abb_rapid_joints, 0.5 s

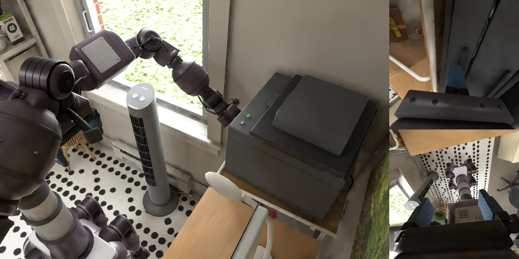R joints 103 28 -46 101 -67 114 -76, 382 59 690, 0 0 -100, 0 -100 0, 94. L joints 28 91 -69 81 -125 -14 -50, 540 662 266, 86 -8 -50, 50 -4 86, 0. Torso joints 374. Camera 825 -167 1178, -36 58 -73, 86 51 -2
T_ROB_R: MoveAbsJ [103.1,27.8,-46.0,101.3,-67.4,114.0,-76.5], vmax, fine, tool0;
T_ROB_R: g_MoveTo 94.0;
T_ROB_L: MoveAbsJ [27.9,91.3,-68.5,81.3,-125.1,-14.1,-50.2], vmax, fine, tool0;
T_ROB_L: g_MoveTo 0.0;
Set_torso [374.5];

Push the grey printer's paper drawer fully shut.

T_ROB_R: MoveAbsJ [103.1,27.8,-45.9,101.5,-67.2,113.9,-76.2], vmax, fine, tool0;
T_ROB_L: MoveAbsJ [24.4,94.5,-66.1,84.8,-121.9,-14.9,-52.7], vmax, fine, tool0;
T_ROB_L: g_MoveTo 36.0;
